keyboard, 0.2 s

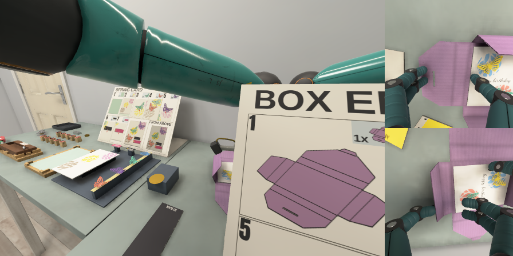R 242 228 347, -18 98 4, -97 -18 18, 43, tips 0 -30 130, 12 29 131, -12 30 131. L 122 243 251, 0 100 2, 20 -2 98, 82, tips 0 50 145, 12 -49 146, -12 -48 147. Base. Camera 262, 0 30 95, 100 0 0

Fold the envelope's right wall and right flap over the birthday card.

R> a13 r3 w2 thumb 0 -1 0 L> x15
